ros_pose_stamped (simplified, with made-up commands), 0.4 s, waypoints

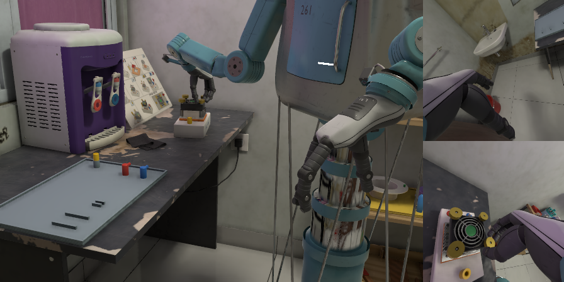R 122 -616 841, 0 0 -100, -97 -23 0, 24, tips 15 27 124, 24 66 125, 6 64 124. L 350 340 921, 0 0 -100, -100 0 0, 96, tips 15 12 123, 21 -106 124, 4 -106 125. Base. Camera 740 742 1163, -42 -86 -31, -90 43 2
right_pose: {position: {x: 0.1220, y: -0.6159, z: 0.8415}, orientation: {x: 0.785, y: -0.619, z: 0.000, w: 0.001}}
right_gripper: {position: 0.0236}
right_thumb: {thumb_x: 0.0149, thumb_y: 0.0267, thumb_z: 0.1244}
right_index: {index_x: 0.0239, index_y: 0.0664, index_z: 0.1252}
right_middle: {middle_x: 0.0058, middle_y: 0.0643, middle_z: 0.1243}
left_pose: {position: {x: 0.3504, y: 0.3400, z: 0.9213}, orientation: {x: -0.707, y: 0.707, z: 0.000, w: 0.000}}
left_gripper: {position: 0.0960}
left_thumb: {thumb_x: 0.0152, thumb_y: 0.0120, thumb_z: 0.1231}
left_index: {index_x: 0.0212, index_y: -0.1056, index_z: 0.1243}
left_middle: {middle_x: 0.0041, middle_y: -0.1062, middle_z: 0.1253}
base: {forward: 0.0000, left: 0.0000, turn_left: 0.000}

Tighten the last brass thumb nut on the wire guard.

right_pose: {position: {x: 0.1215, y: -0.6161, z: 0.8415}, orientation: {x: 0.952, y: -0.305, z: 0.000, w: 0.001}}
right_gripper: {position: 0.0237}
right_thumb: {thumb_x: 0.0149, thumb_y: 0.0274, thumb_z: 0.1243}
right_middle: {middle_x: 0.0058, middle_y: 0.0645, middle_z: 0.1242}
left_pose: {position: {x: 0.3503, y: 0.3400, z: 0.9213}, orientation: {x: -0.707, y: 0.707, z: 0.000, w: 0.000}}
base: {forward: 0.0002, left: 0.0000, turn_left: 0.000}
